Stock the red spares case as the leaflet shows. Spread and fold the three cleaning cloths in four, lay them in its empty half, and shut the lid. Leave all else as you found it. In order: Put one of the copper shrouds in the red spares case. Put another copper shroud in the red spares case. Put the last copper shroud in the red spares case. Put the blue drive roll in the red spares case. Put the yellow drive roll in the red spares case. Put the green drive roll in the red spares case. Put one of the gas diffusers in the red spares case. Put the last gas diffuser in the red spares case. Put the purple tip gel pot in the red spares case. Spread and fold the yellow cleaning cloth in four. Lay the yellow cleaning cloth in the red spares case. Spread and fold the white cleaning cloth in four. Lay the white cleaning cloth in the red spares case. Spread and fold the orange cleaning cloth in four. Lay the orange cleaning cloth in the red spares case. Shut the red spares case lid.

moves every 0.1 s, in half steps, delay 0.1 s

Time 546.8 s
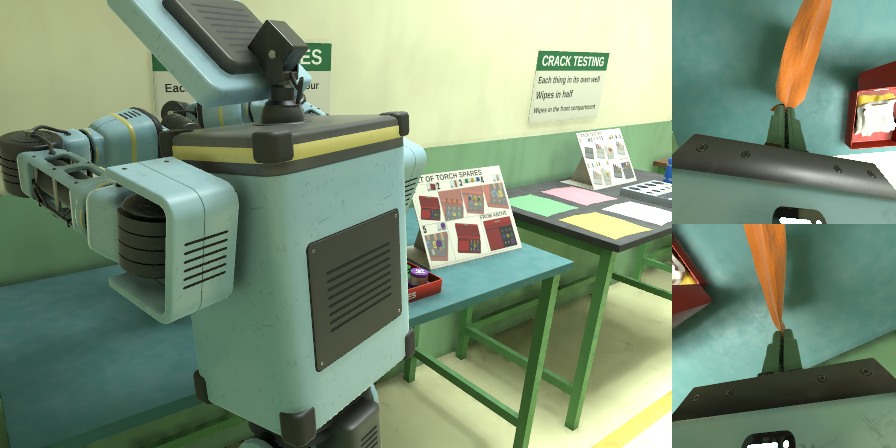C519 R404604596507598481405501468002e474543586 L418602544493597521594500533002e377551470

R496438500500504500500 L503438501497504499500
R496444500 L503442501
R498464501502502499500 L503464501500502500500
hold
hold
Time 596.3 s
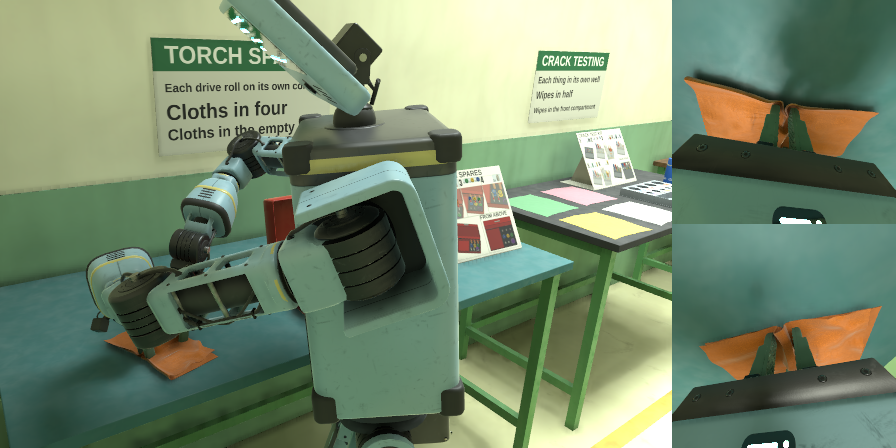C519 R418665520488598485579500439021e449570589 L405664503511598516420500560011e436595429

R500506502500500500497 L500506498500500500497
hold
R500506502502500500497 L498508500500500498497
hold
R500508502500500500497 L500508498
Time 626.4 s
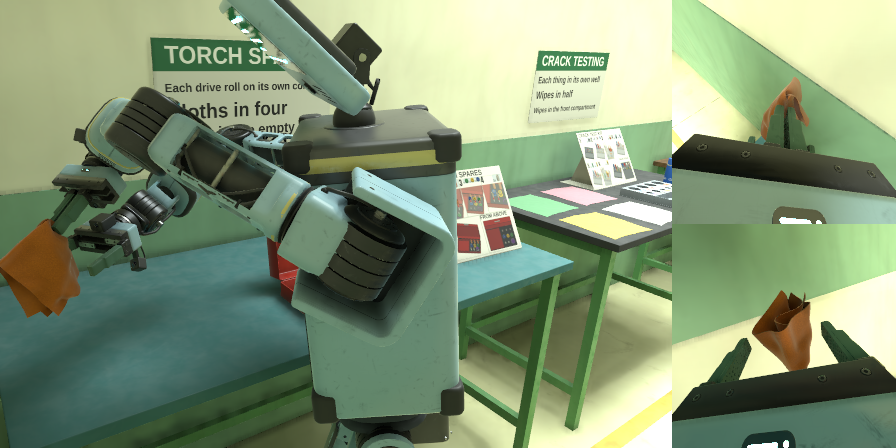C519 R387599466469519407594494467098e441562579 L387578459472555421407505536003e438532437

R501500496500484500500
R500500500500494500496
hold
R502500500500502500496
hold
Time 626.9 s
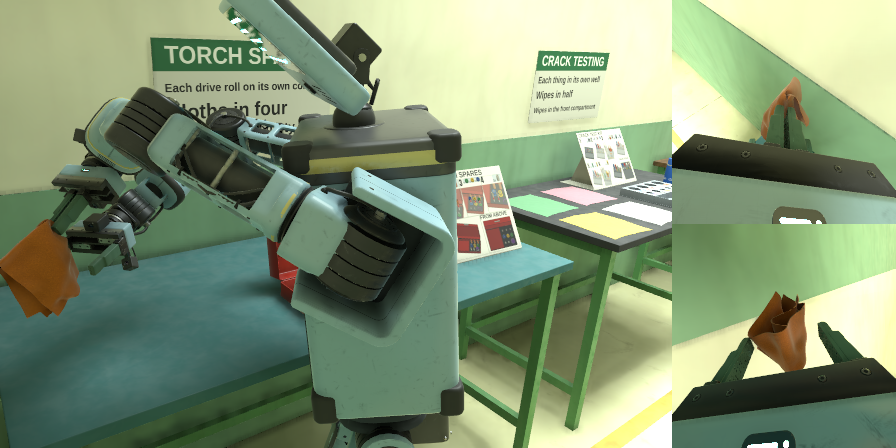C519 R387599465480519404598494479090e439554574 L387579459472555421407505536003e438532437

R500500500500500500496
hold
R498500500502500500496
hold
R500500500500500500496
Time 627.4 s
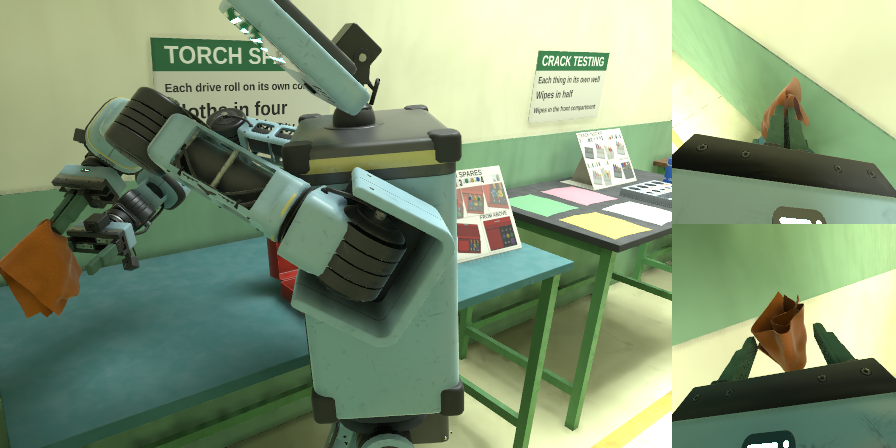C519 R387599465480520404597494478078e439554574 L387578459472555421407505536003e438532437

hold
R500500500500500500496
hold
R500500500500500500496
hold
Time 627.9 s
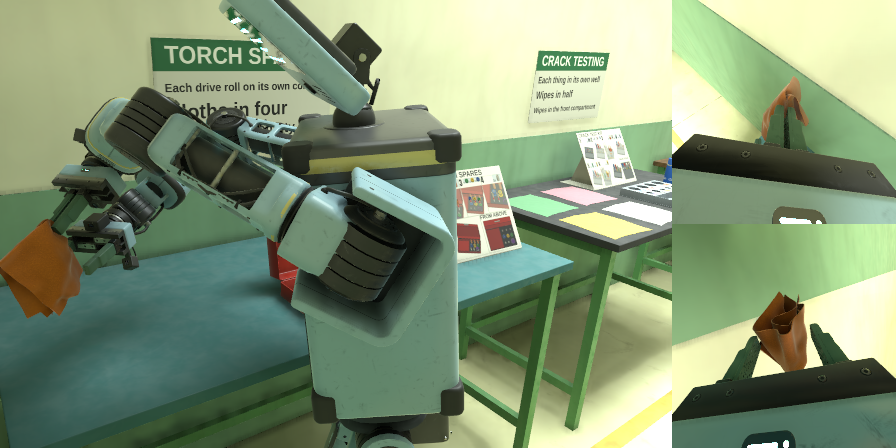C519 R387599465480520404597494478070e439554574 L387578459472555421407505536003e438532437

R500500500500500500496
hold
R500500500500500500496
hold
R500500500500500500496
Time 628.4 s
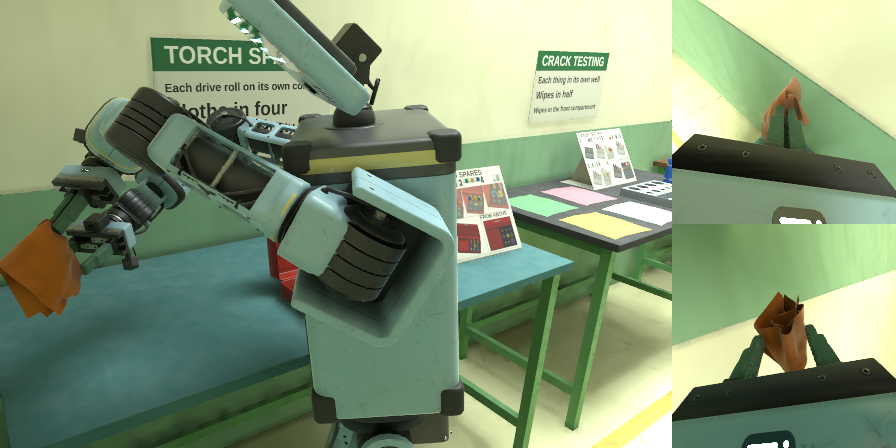C519 R387599465480520404597494478058e439554574 L387578459472555421407505536003e438532437

hold
R500500500500500500496
hold
R500500500500500500496
hold
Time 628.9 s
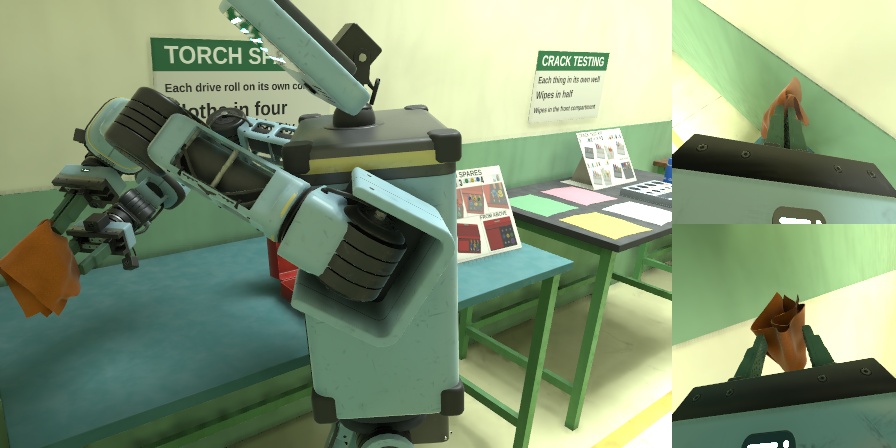C519 R387599465480520404597494478050e439554574 L387578459472555421407505536003e438532437

R500500500500500500496
hold
R500500500500500500496
hold
R500500500500500500496
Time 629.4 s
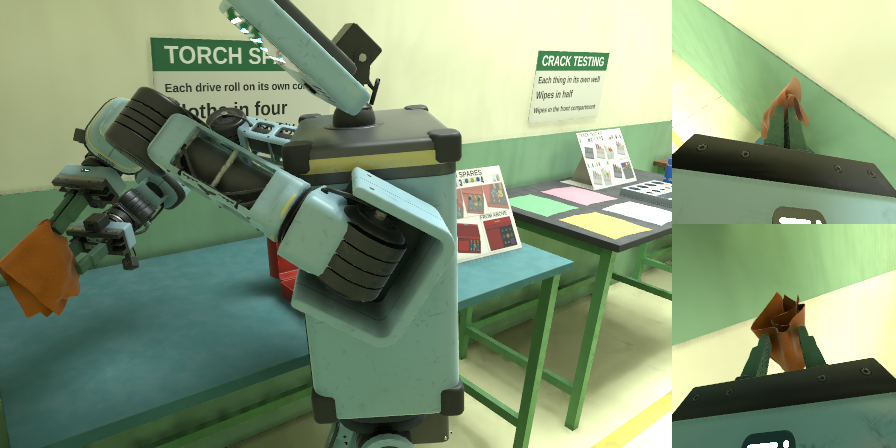C519 R387599465480520404597494478038e439554574 L387578459472555421407505536003e438532437

R500500500500500500540
R500500500500500500540
R500500500500500500540
R500500500500500500534
hold
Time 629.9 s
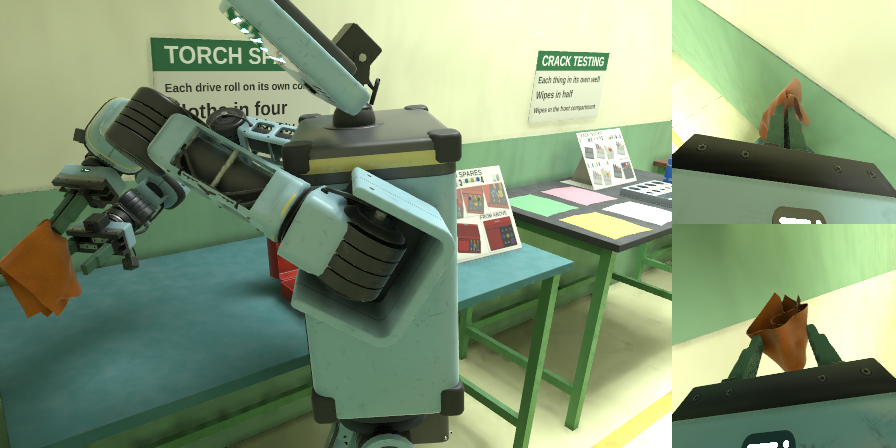C519 R387599465480520404597494478068e439554574 L387578459472555421407505536003e438532437

hold
hold
R497500503500498500500
R494500507500496500500
R492500506500496500500
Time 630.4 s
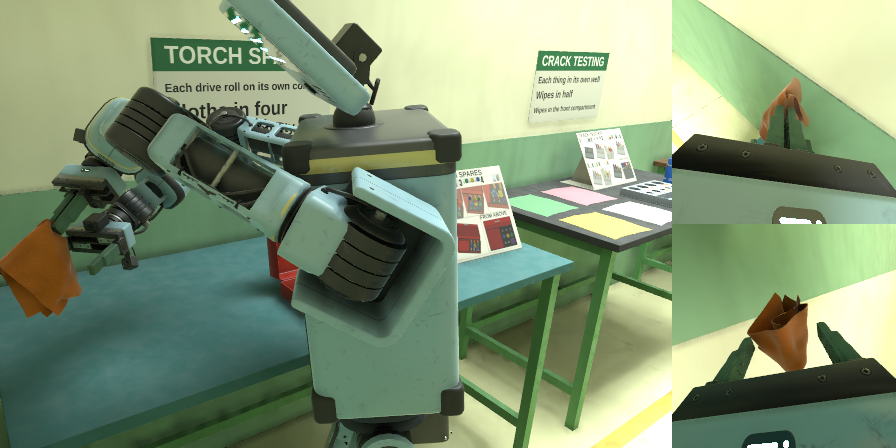C519 R387599466480520404598494479088e439554574 L387578459472555421407505536003e438532437

R492500506500494500500
R491500502
R491502494500496500500
R492502492500496500500
R492502492500496500500
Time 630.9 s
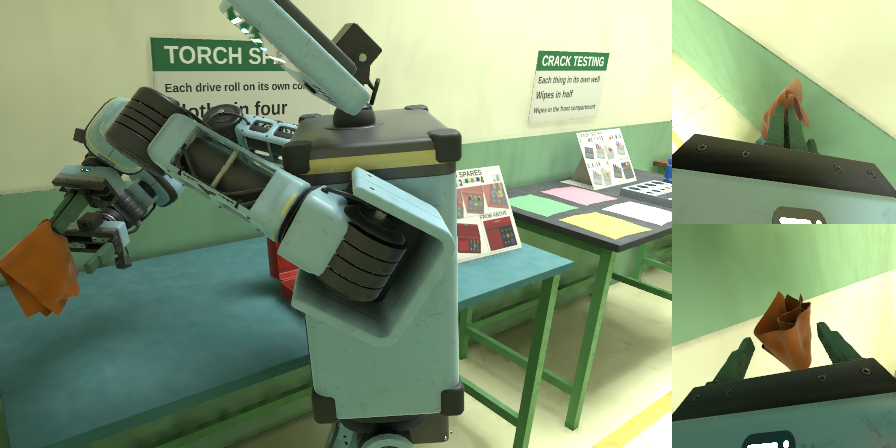C519 R384599466485520403598494483088e438552571 L387578459472555421407505536003e438532437

R495500495500496500500
hold
hold
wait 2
R500500500500500500468
hold
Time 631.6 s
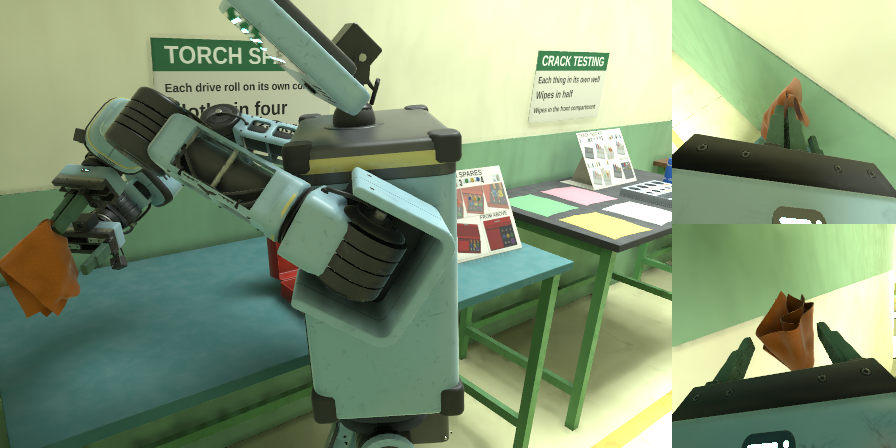C519 R383599465487520403599494485088e437552569 L387578459472555421407505536003e438532437

R500500502500502500500
hold
hold
hold
hold
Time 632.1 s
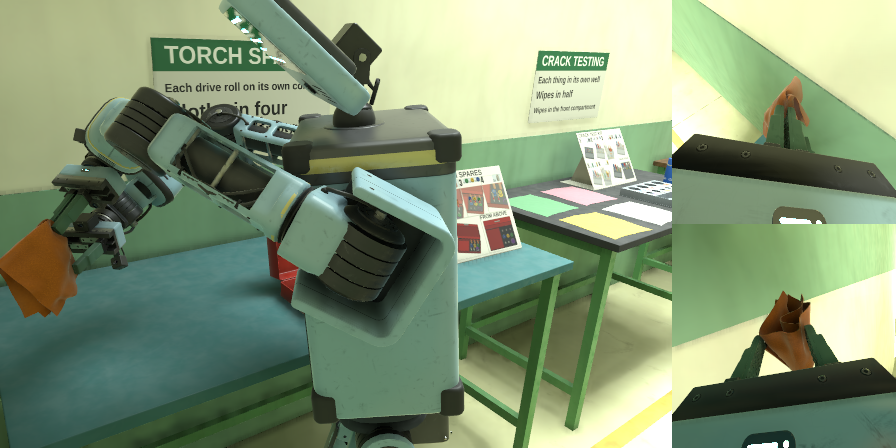C519 R383599465486520403599494484056e437552569 L387578459472555421407505536003e438532437

hold
hold
hold
hold
hold
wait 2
